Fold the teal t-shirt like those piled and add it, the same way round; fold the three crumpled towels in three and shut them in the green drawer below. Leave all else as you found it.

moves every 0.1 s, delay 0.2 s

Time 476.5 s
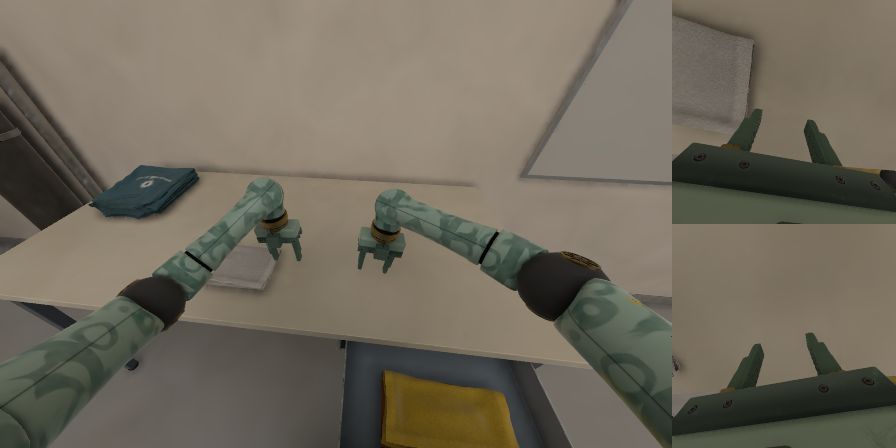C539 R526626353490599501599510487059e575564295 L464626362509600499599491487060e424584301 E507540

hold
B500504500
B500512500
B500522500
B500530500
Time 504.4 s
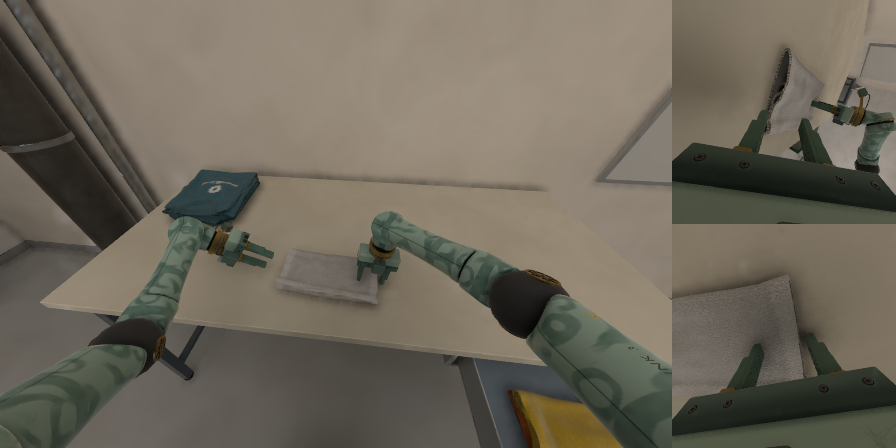C539 R527643356489599501599511487059e567572294 L450630363582557506557418499044e416595288 E507540

L510509504499499499500
L511511503
L509509502
L505504501
hold
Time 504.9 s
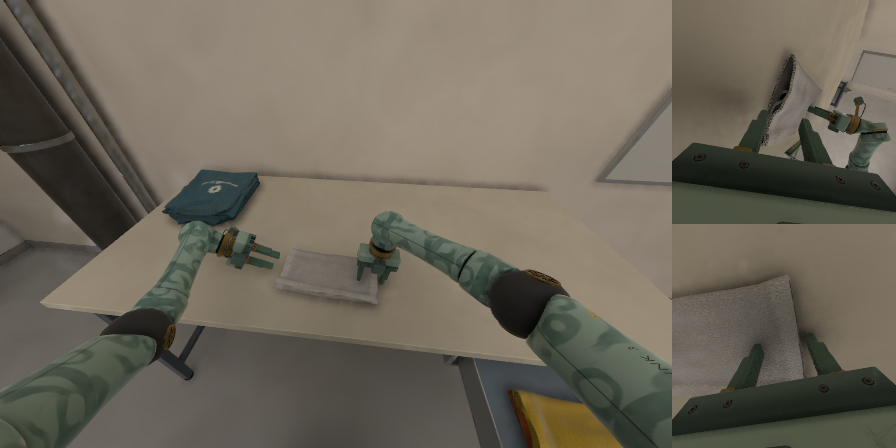C539 R527643356489599501599511487059e567572294 L454634366584553506553415505044e419593292 E507540

L500500500
hold
L500500500500500501516
L501499501500501502500
L501499501500502505500
L503498501501503509500
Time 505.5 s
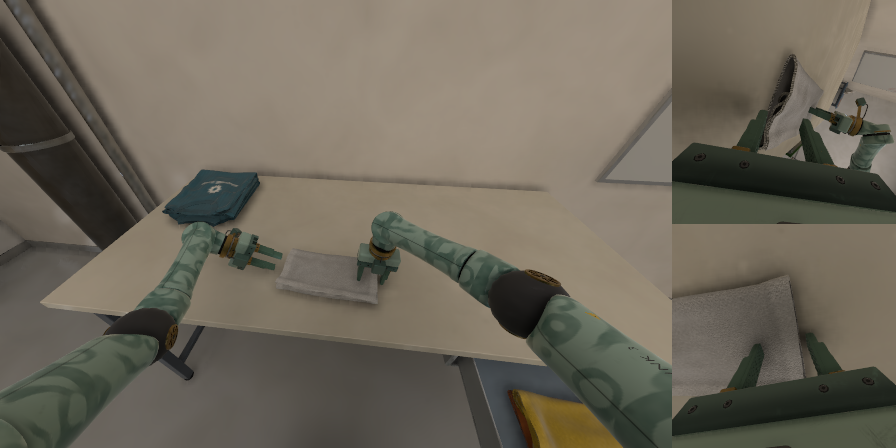C539 R527643356489599501599511487059e567572294 L455635366584554506554416504060e420594292 E507540

L503498501501503512500
L504499501500504513500
L505499501500505515500
L506500501500505516500
L506500500500505515500
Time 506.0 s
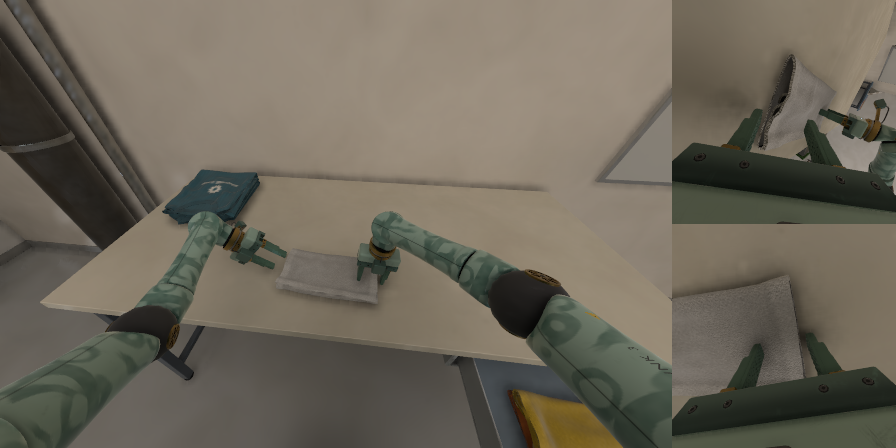C539 R527643356489599501599511487059e567572294 L456634366575566503566425501060e421593293 E507540

L506501500501505515500
L506501500501505516500
L506502499500505516500
L506502499500505515500
L506504499501503515500e513500503
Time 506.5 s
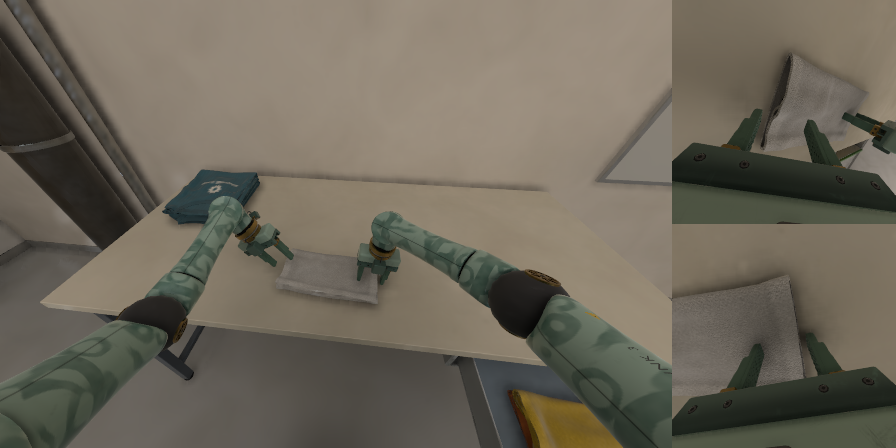C539 R527643356489599501599511487059e567572294 L459635367553585498585447493060e424590296 E507540

L506508499502501516500
L507510499502500515500
L506511499501500513500
L505510499501500510500
L503507500501500507500
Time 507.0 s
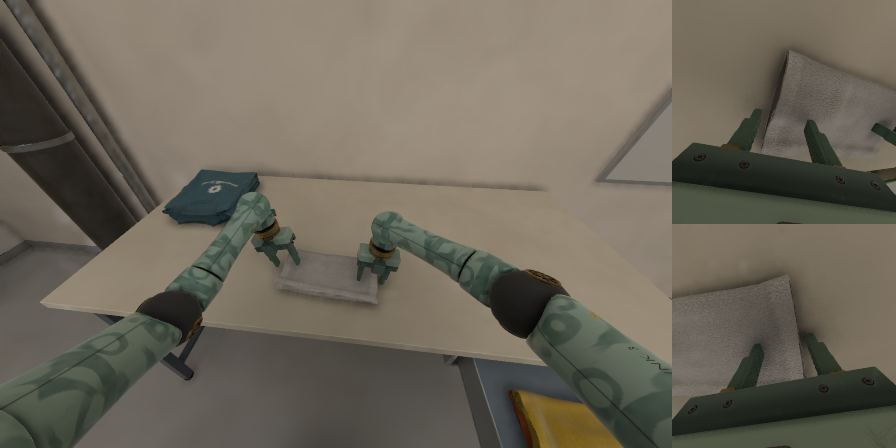C539 R526642356489599501599511487059e567572294 L462637366526597497596474487060e430590298 E507540

L502503500501500504500
hold
hold
hold
L500501500
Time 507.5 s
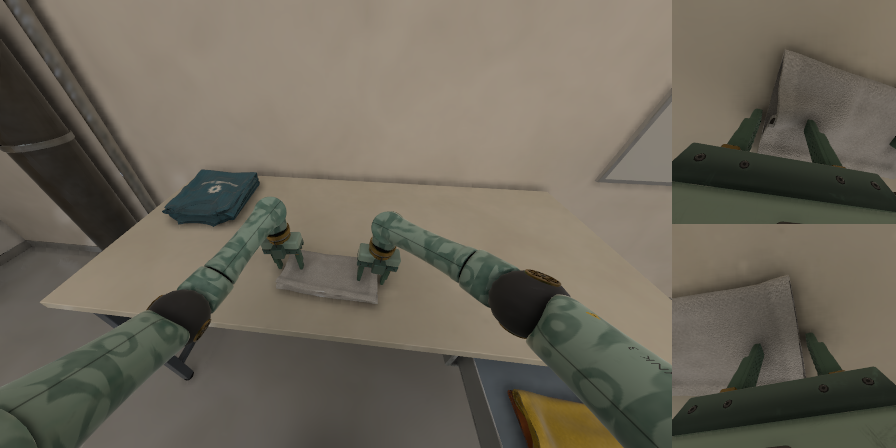C539 R526642356489599501599511487059e567572294 L464641366512599499598488487060e434590298 E507540

L500502500
L500503500
L500504500
L500504500
L501503500
L501503500
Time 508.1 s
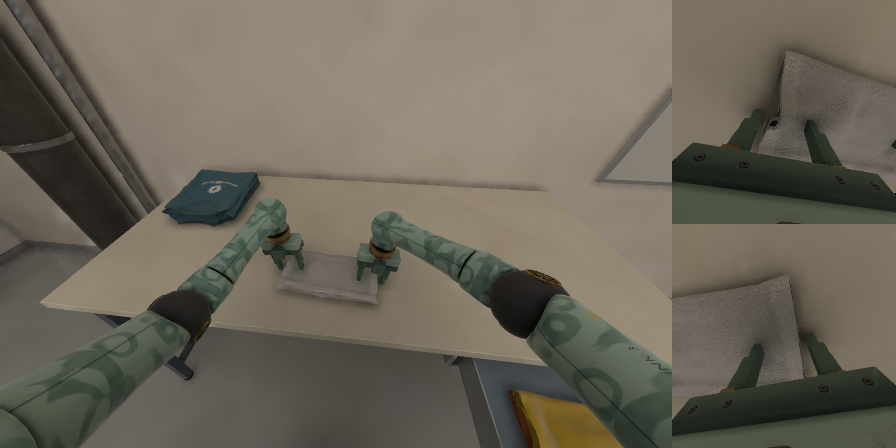C539 R526642356489599501599511487059e567572294 L464642366512599499598488487060e434590298 E507540

L500503500
hold
hold
L500502499
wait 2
R500503500500500500492 L500502500499500500492
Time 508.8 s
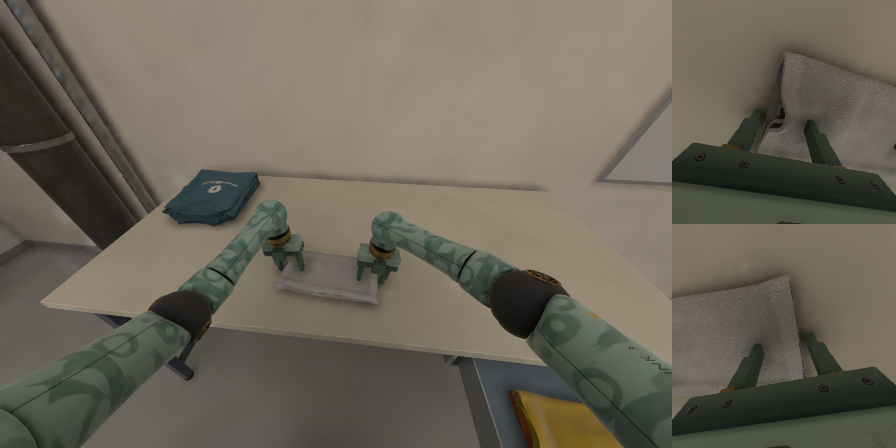C539 R527642356489599501599511487059e567572294 L465643366512599499598488487060e434590298 E507540

R497503500500500501500 L502502499499500498500
R494503500500500503500 L505502499498500496492
R496502500500500502495 L504502499499500497495
L502501500
hold
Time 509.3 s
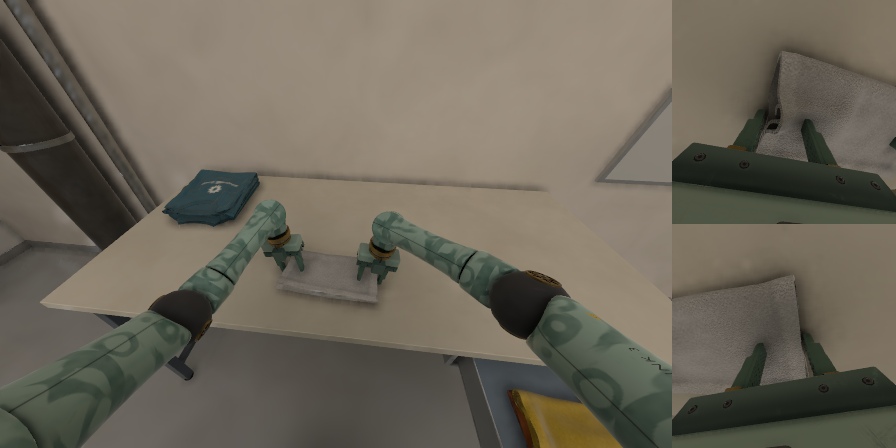C539 R525642356486599502598514487046e567572294 L466643366516599497598484487052e434590299 E507540

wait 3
R497503500500500501492 L501502500499500499492
R494502500500499504500 L504502499499499496500
R493503500500499504495 L505502499499499496492
L502502500500500498496
L502502500
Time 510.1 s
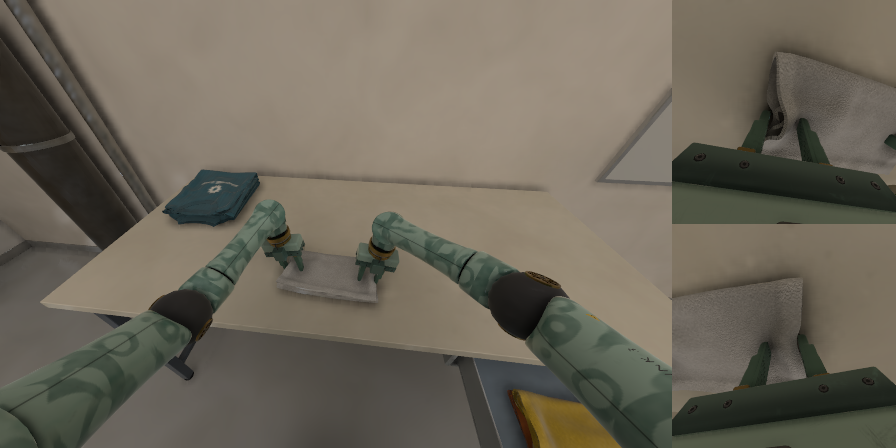C539 R524642356483599502598517488039e567573293 L467643366520598497597480488039e434590298 E507540

hold
hold
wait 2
R498502500501500503492 L502502499499500498492
R495502500501500507500 L505502499499500494500
R495503500501500507496 L505503499499500493496
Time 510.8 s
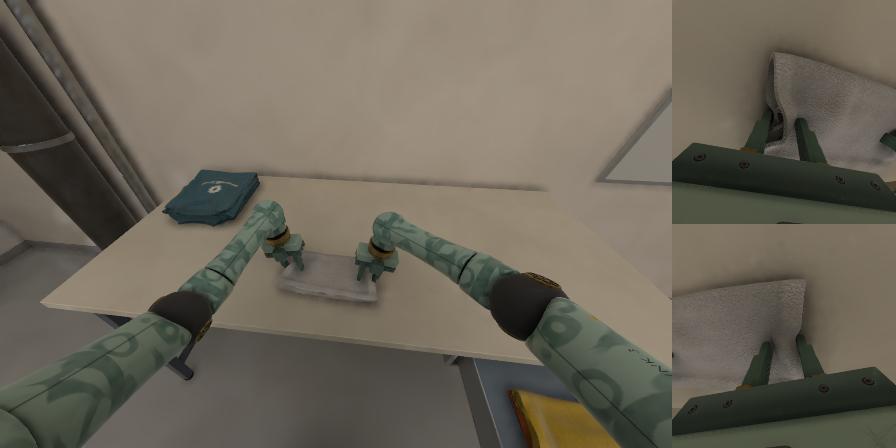C539 R523642356482598502598518488035e567573293 L467643366522598497597478488035e434590298 E507540

R497502500
hold
L501503499
hold
hold
hold
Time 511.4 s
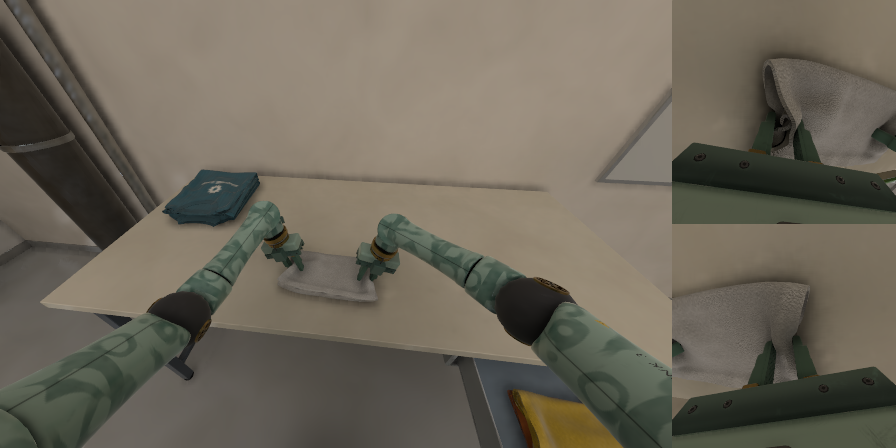C539 R522642357475597504596526488024e570574292 L469643365529596496595471488024e434590298 E507540

R498502500500501501492 L503502498499500499492
R496502501500501504500 L505502498
R495502501500500504492 L505502498500501500492
hold
R499502500500500501494 L500504499500500500494
L500504499
R499504499500500500495 L500504499499500500495
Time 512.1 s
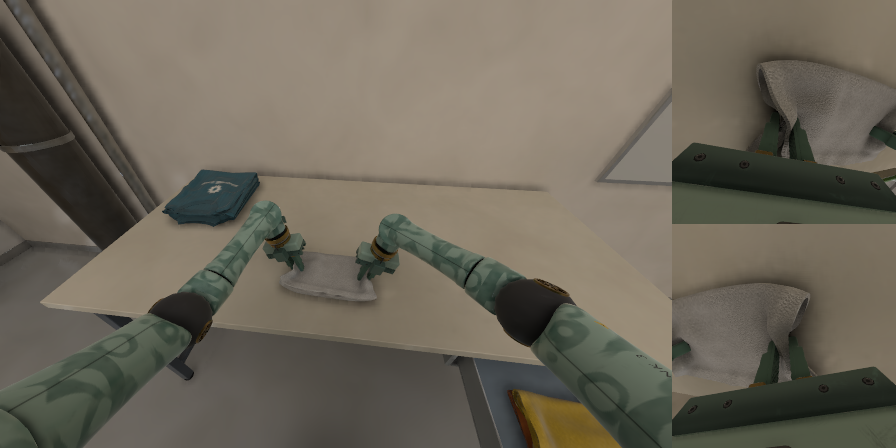C539 R521642357471596504595529488014e570575292 L470643365529596496595470487014e434591298 E507540

hold
R500504499499500500495
hold
L499504498499500501496
hold
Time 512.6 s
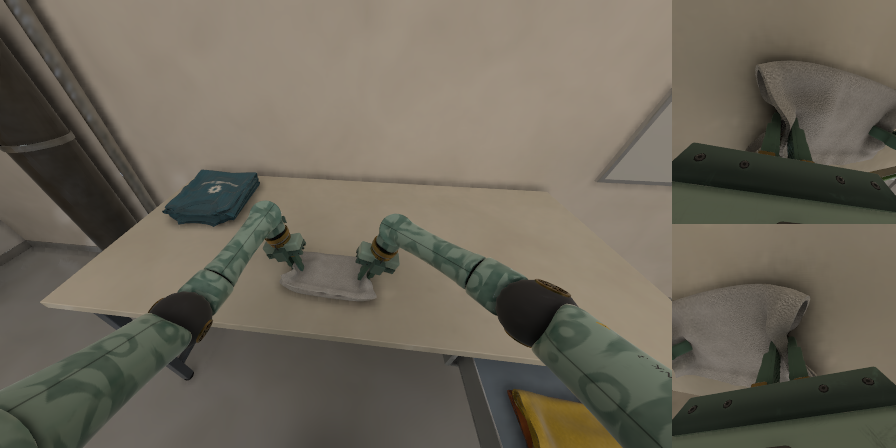C539 R521642357470595504594530488011e570575292 L470643365530595496594469487011e434591298 E507540

hold
R500497499500501499500 L499498499
R500490499 L499491498
R500484498499501499500 L500484498500501501500
R500478497499502499500 L501478497500502501500
R501476495 L502476495
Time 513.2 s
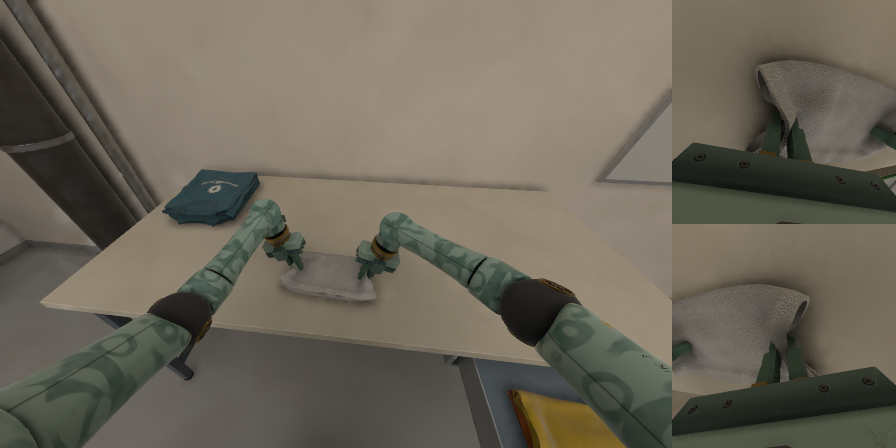C539 R521640356471595504595530487011e572574292 L470641364530595495595470487010e434591297 E507540

R502478492 L503478492
R505480488 L505481487
R507483485 L506483483
R507486484500499500500 L507486483
R505490487 L506490486
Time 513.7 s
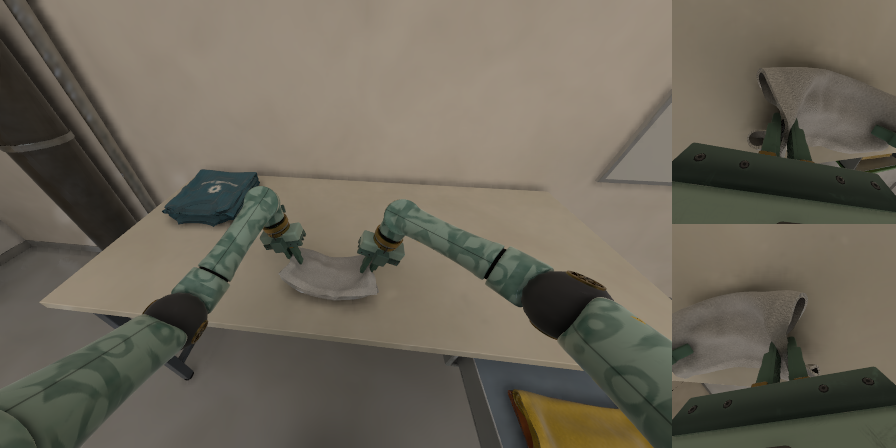C539 R522629353472596505595529485011e579570292 L472630361528596496595471486010e432591297 E507540

R503495492 L503496492
hold
hold
L500499500500499500500
hold
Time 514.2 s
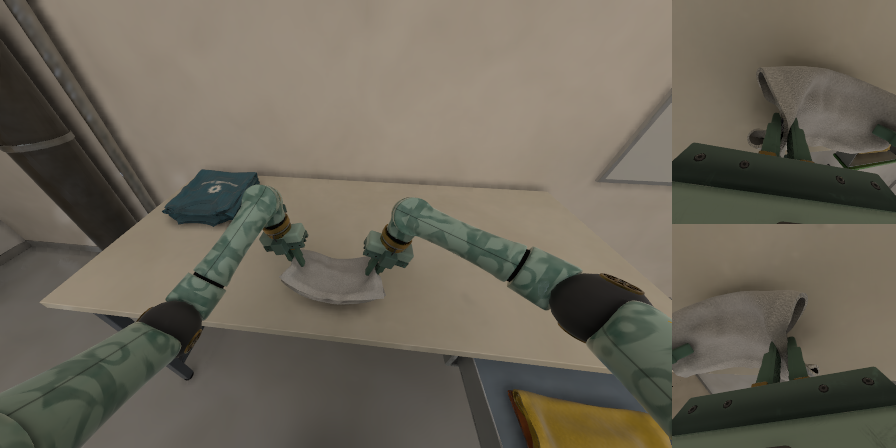C539 R524624348472596504595529486011e586569290 L474626355529596495595471486010e430593295 E507540

hold
hold
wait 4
B500497500
B500490500
B500480500
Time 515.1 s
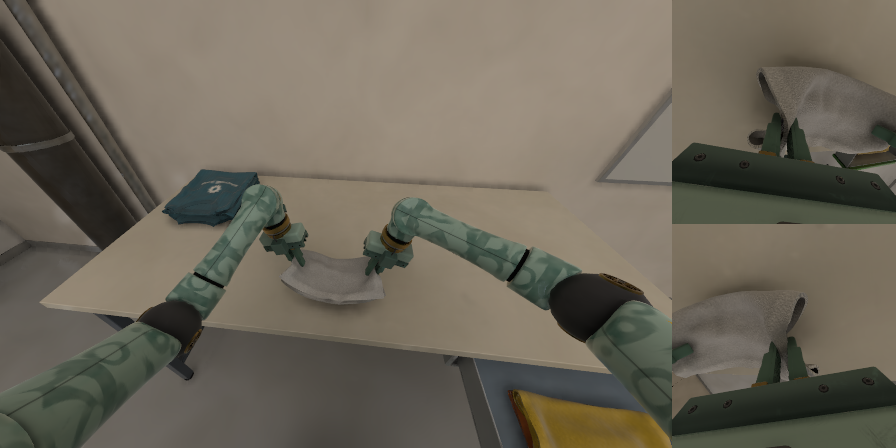C539 R524624348472596504595529486011e586569290 L474626356529596495595471487010e430593295 E507540

B500471500
B500463499
B500456499
B500450500
B500445500
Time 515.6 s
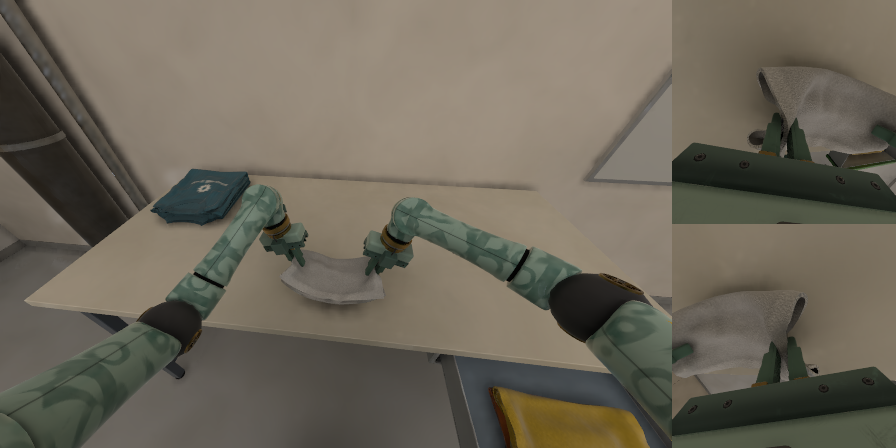C539 R524624348472596504595529486011e584569290 L474626356529596495595471487010e428593295 E507540

B500442499
B500440499
B500439500
B500439500
B500443499
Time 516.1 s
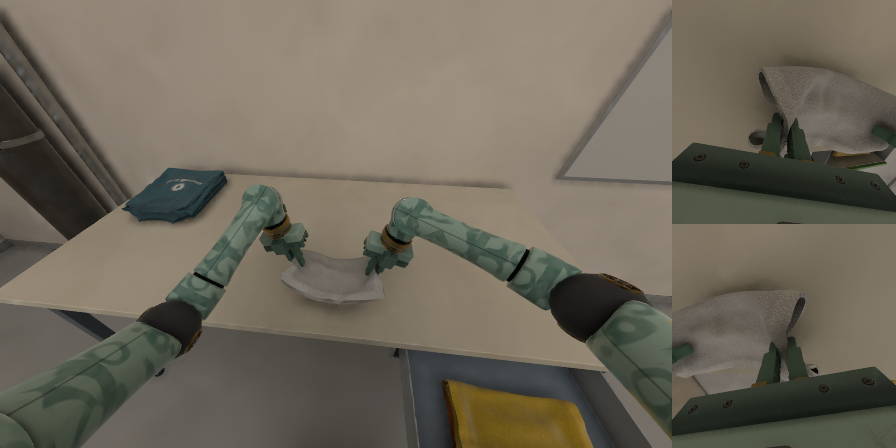C539 R524624348472596504595529486011e583569290 L474626356529596495595471487010e426593295 E507540

B500447499
B500452500
B500458500
B500466500
B500475499
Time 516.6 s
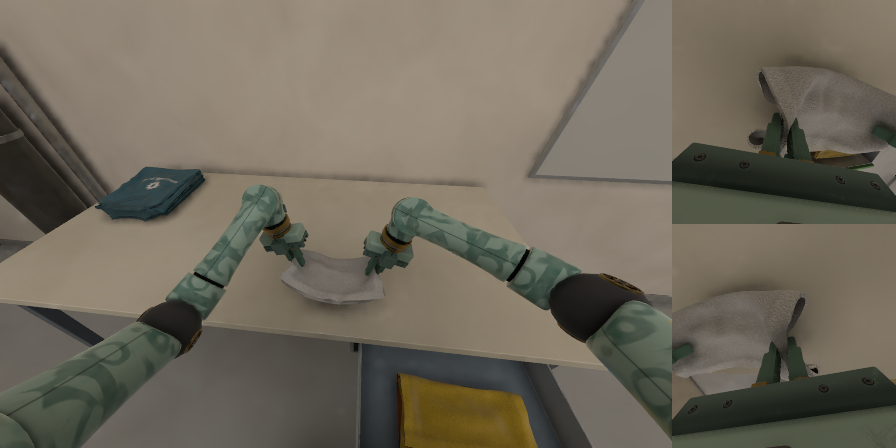C539 R524624348471596504595529486011e584569290 L474626356528596495595471487010e427593295 E507540

B500484500
hold
hold
hold
hold
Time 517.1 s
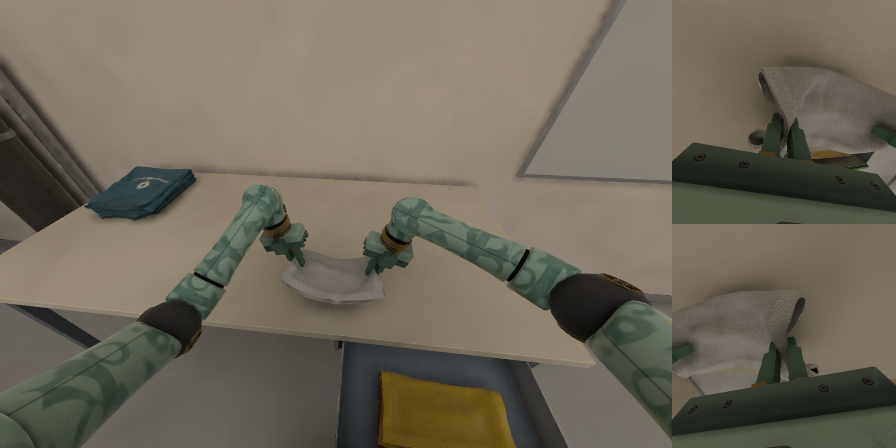C539 R524624348471596504595529486011e586569290 L474625356528596495595471487010e429593295 E507540

hold
hold
hold
R502499498 L502499498
R506499496 L505499496
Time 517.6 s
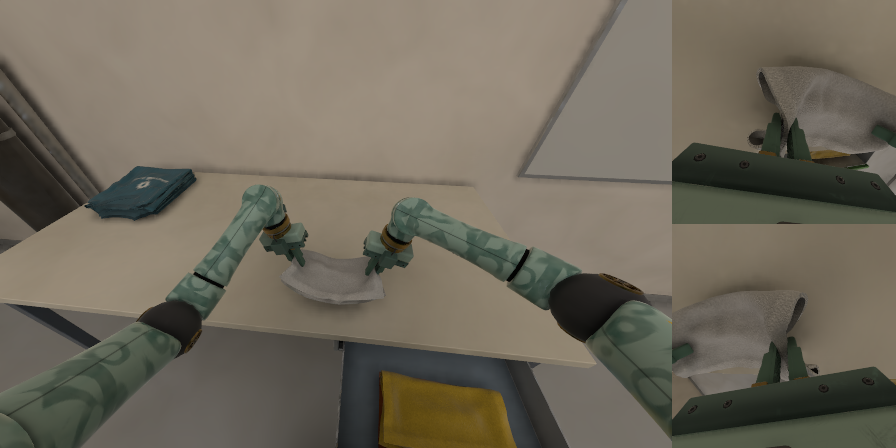C539 R524624348472596504595529486011e586569290 L474626356529596495595471487010e430593295 E507540

R509499494 L508498494
R510498493 L510498493
R512498492 L512498491
R514498490 L514498490
R517498488 L516498488
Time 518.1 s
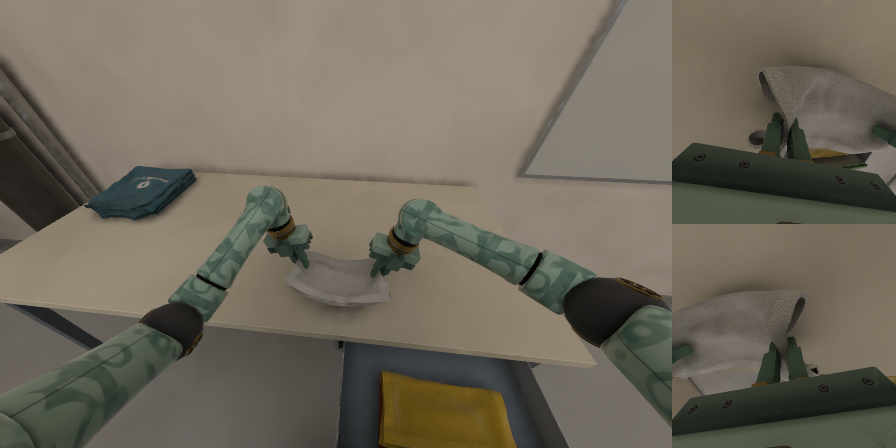C539 R528624345472596505595529486011e590569288 L478625353529596495595471487010e430594294 E507540

R519498487 L518498486
R520498485 L520497485500500499500
R521498483499500501500 L522497483e509506495
R522498482 L522498481e510507494
R522499481 L521499481
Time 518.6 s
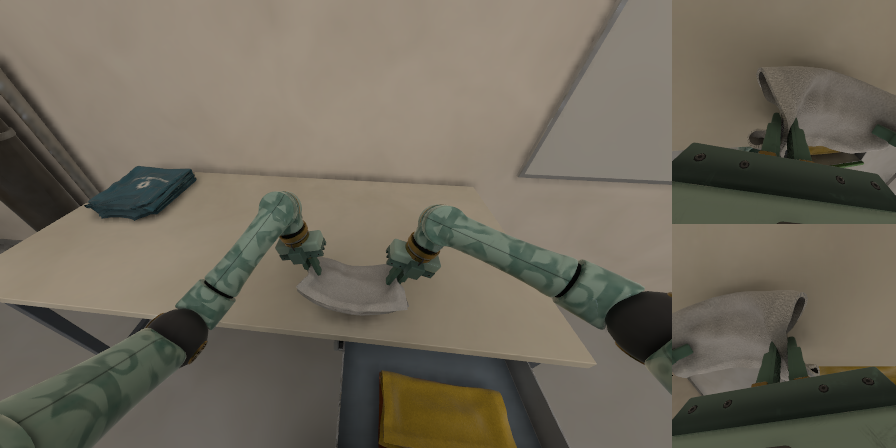C539 R537623339472596505595529486011e600569282 L486624347529596496595471487010e433596293 E507540

R520499480 L521500480
R520499480 L520500479
R520499479 L520500478
R520500478 L520500478
R520500477 L519500477e509506493
